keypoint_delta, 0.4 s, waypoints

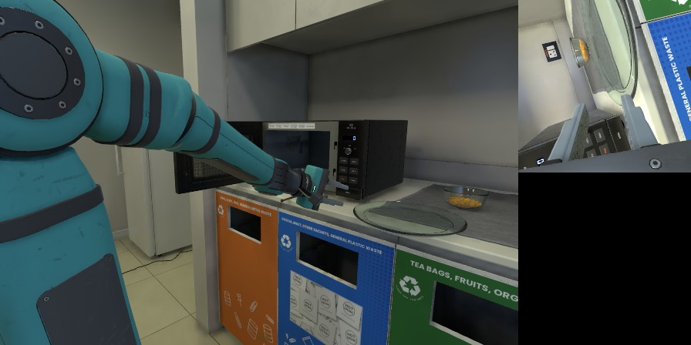R 228 200 763, 89 30 34, -28 95 -11, 37. Base. Camera 1187, 0 17 98, 100 1 0

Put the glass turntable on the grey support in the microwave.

R501567508508464468526459477 B500500500
